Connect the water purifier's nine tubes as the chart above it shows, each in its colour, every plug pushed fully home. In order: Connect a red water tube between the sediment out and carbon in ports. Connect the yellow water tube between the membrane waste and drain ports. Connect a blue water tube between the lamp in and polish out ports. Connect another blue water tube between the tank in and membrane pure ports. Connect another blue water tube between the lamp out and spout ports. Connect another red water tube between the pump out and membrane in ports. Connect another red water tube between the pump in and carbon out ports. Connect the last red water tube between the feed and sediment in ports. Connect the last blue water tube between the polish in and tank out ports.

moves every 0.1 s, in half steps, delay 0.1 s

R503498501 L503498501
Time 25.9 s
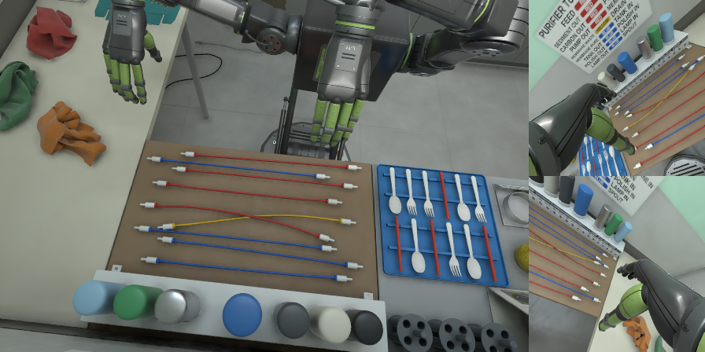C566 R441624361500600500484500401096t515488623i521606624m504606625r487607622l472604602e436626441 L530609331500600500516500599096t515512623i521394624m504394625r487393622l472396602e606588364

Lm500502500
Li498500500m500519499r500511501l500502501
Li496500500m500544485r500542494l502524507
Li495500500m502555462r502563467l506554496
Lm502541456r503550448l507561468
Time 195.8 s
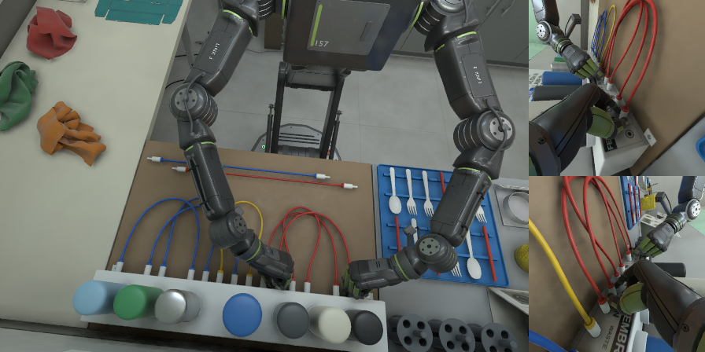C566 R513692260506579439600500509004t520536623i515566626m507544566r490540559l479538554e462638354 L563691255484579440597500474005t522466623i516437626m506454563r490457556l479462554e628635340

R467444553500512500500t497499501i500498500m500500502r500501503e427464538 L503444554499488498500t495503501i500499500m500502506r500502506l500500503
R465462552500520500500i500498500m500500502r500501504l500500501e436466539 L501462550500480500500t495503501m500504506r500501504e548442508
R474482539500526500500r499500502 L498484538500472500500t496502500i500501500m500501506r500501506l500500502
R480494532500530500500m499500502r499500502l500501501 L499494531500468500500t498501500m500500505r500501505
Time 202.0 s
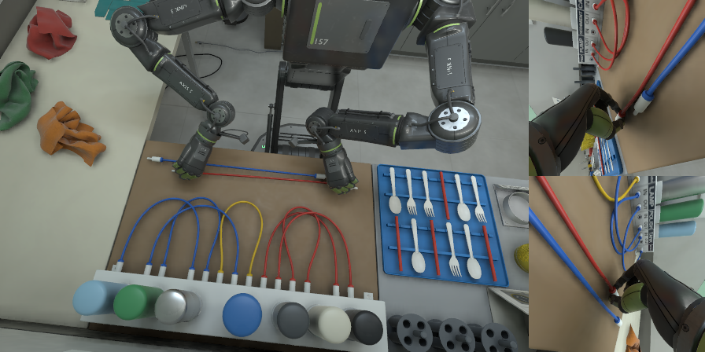C566 R444699340436577505491499400000t515536624i516559626m506544571r490540563l479539557e422632405 L568699330564577495508501600001t515464623i518441624m507456564r490459557l478460552e602625335

Rm500500497r500500497l500500498
Rm500500497r500500497l500500498 Lt504477490l500499499
Lr499499499
Rm500500497r500501497l500501498
Ri504475490l501499501
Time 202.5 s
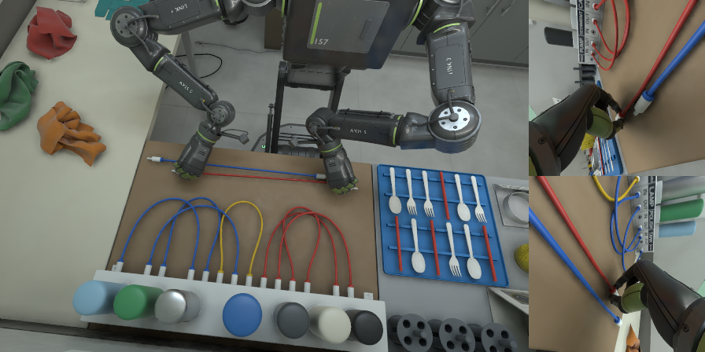C566 R444699340436577505491499400000t515536624i516559626m506544567r490540559l479539554e422632405 L568699330564576495508501600001t515464623i518442624m507455563r490458556l478458551e602625335

hold
Ri504475489
R504506503504500498500
Rt505526489 Lt505477490
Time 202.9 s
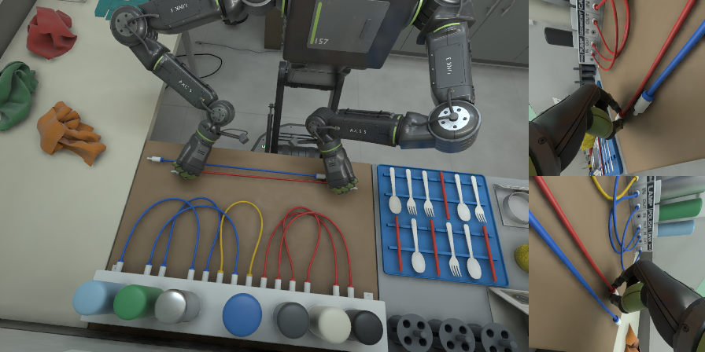C566 R444699340436576505490498401000t514537624i518560627m506544565r490541557l479538554e422632405 L568699330564577494508501600001t515464623i518441624m507455563r490457556l478458551e602625335

Ri503479492
hold
hold
hold
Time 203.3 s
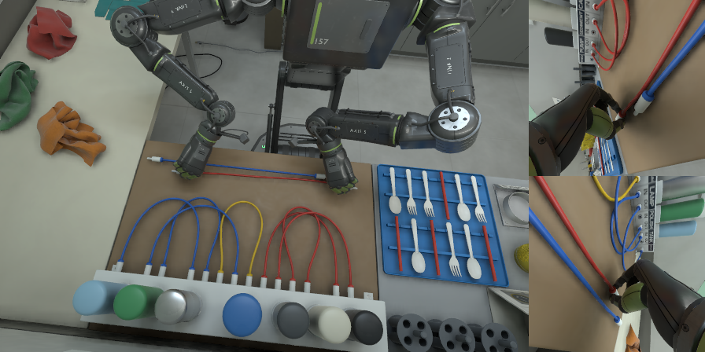C566 R444699340436577506490499400000t514537624i516560626m506544565r490541557l479538554e422632405 L568699330564577494508501600001t516464623i518441624m507455563r490457556l478458551e602625335

hold
Lt506477490i501517493l501502502
hold
Lt505477490
Li501517493l502502502
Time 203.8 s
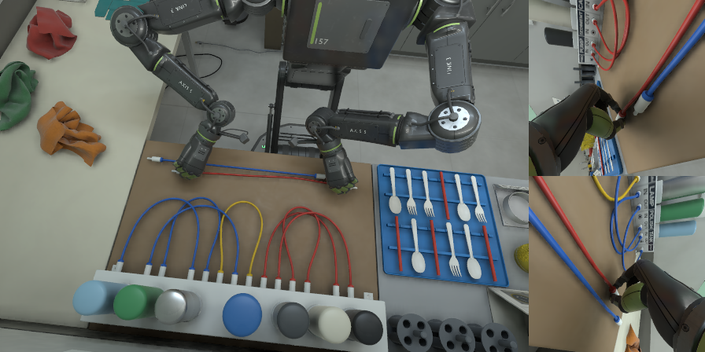C566 R444699340436577506490499400000t514538624i516561626m506544565r490541557l479538554e422632405 L568699330564577494508501600001t517464623i518441624m507455563r490457556l478460552e602626335

Lt503477490
hold
hold
hold
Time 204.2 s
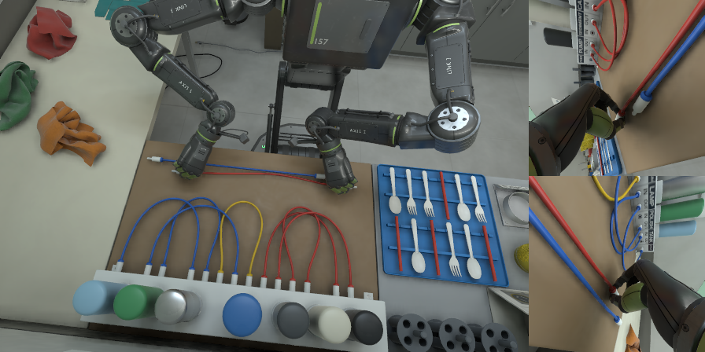C566 R444699340436577506490499400000t514538624i516561626m506544565r490541557l479538554e422632405 L567699330564577495508500600001t516464623i516440624m507455563r490457556l479462553e602626335

hold
R501482502 L503482501
R504458498 L501456497
R511428486500496500500 L499428487500502500500
R522412476500490500500e496486502 L499414478500508500500e511422495
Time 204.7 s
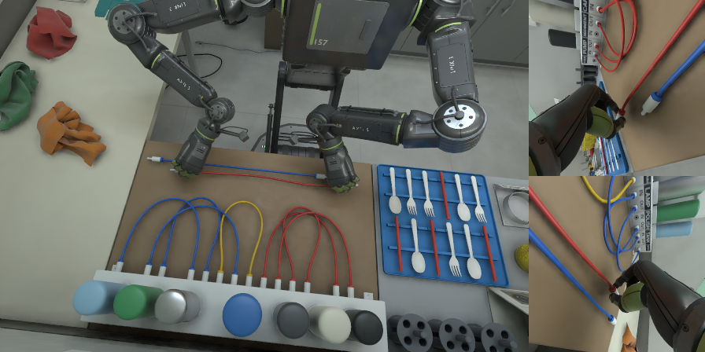C566 R444693339436577506491500400000t515539624i517562627m506544565r490541557l479538554e421630406 L567693329564577495508500600000t518463622i516440625m507455563r490457556l479462553e603623335

R532412469501476502500e496472495 L502416471500524500500e515398499
R539422462501460502500 L503424463500540500500e540404505
R546430456500454500500 L505434460501546502500e556424511
R552440456500452500500 L507440459501548502500e571440515
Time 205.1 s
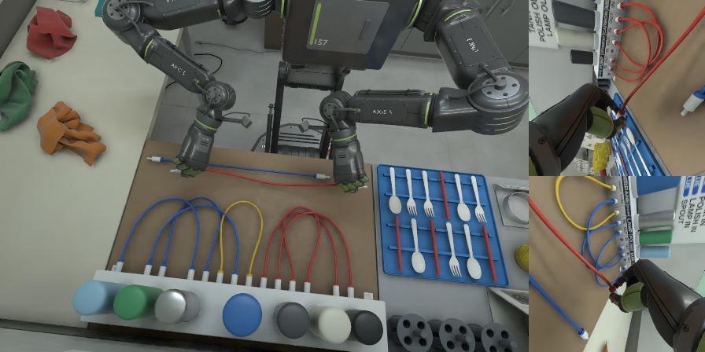C566 R451676331436577492513500401000t515539624i517562627m506544565r490541557l479538554e421625405 L567676321561577481530500596000t519463622i516439625m507455563r490457556l479462553e609604335

R563442451499450498500 L509444454501548502500e584458520
R574446445501452497500 L510448451501548502500
R585450445500456500500 L511452453499546503500
R591456449500458500500 L510458456499542503500
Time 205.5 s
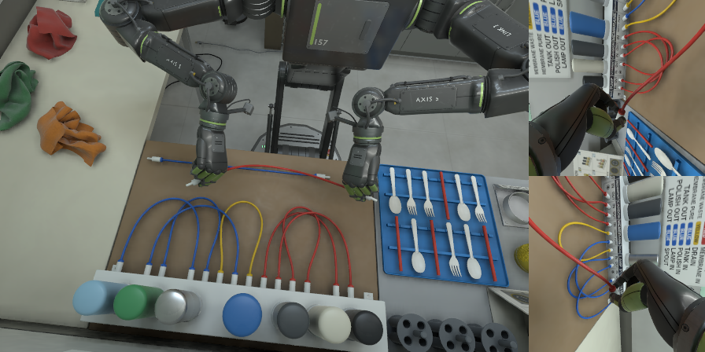C566 R466664318444577471547501412000t515539624i517562627m506544565r490541557l479538554e421622401 L568664310550577462561499579000t519463622i516439625m507455563r490457556l479462553e626594340

R594464451500460500500 L511466457501538502500
R597470452499464498500 L512470459501536502500
R602474454499466498500e540496421 L513474461501534502500
R603478456500468500500 L513478463501532502500e543492526
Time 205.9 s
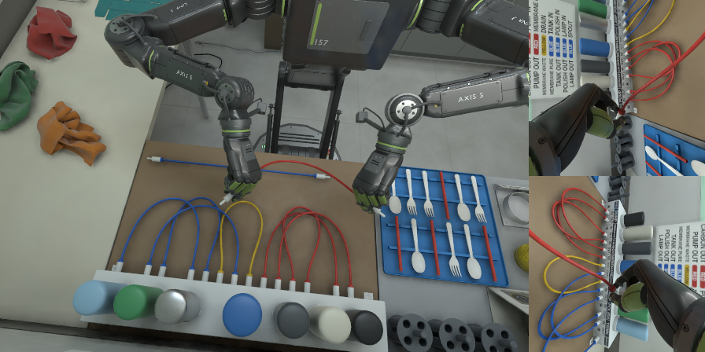C566 R487657307455578456571501429000t515539624i517562627m506544565r490541557l479538554e427623386 L570657300537578449581499558000t519463622i516439625m507455563r490457556l479462553e641590346

R603480456500468500500 L512482464499532503500e535492523
R604484458499466498500 L510484464499534503500
R604488458499466498500 L510488464501534502500
R601490457499466498500 L512490464501534502500
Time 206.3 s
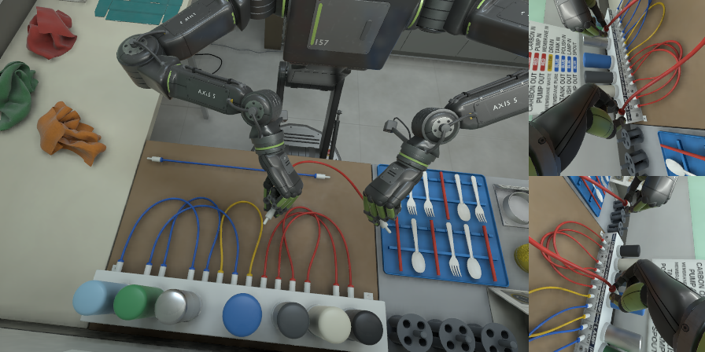C566 R508654297466578447584501446000t515539624i517562627m506544565r490541557l479538554e438622370 L571654292525578442592500539000t519462622i516439625m507455563r490457556l479462553e649589352

R588496461499466498500 L509496467501534502500e509492509
R571500467500468500500 L509500472501530502500e497488504
R563502468500470500500 L506500471498528501500e493492499
R555510466499474498500 L503506468498526501500e495516489
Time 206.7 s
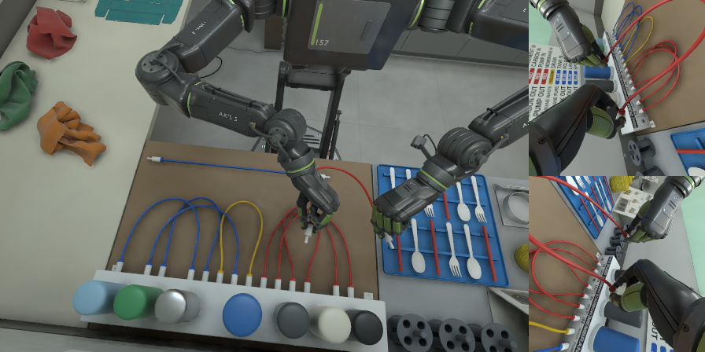C566 R530653287482578440596501472000t515539624i517562627m506544565r490541557l479538554e449622359 L573653284508579439599500513000t519462622i516439625m507455563r490457556l479462553e651586354

R546518465499476498500 L502516466498524501500
R543522464499476498500 L502520466498524501500
R535538457499482498500 L502538462498518501500
R522566448500492500500 L499566450498510501500
